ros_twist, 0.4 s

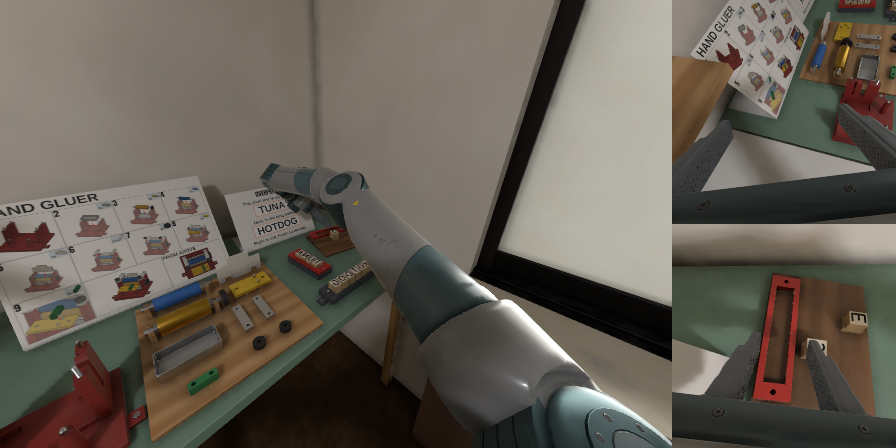R 794 -513 64, -9 -66 -75, -99 12 1, 56. L 611 372 324, 42 -61 -67, -86 -51 -7, 128. Base. Head -38 25. Camera 128 -55 435, 71 -55 -43, -61 -79 0

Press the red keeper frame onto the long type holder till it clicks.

right_twist: {linear: {x: 0.002, y: -0.001, z: -0.002}, angular: {x: 0.00, y: 0.00, z: 0.00}}
right_gripper: {position: 0.056}
left_twist: {linear: {x: 0.000, y: 0.000, z: 0.000}, angular: {x: 0.00, y: 0.00, z: 0.00}}
left_gripper: {position: 0.128}
cmd_vel: {linear: {x: 0.000, y: 0.000}, angular: {z: 0.000}}
head: {pan: 0.00, tilt: 0.00}
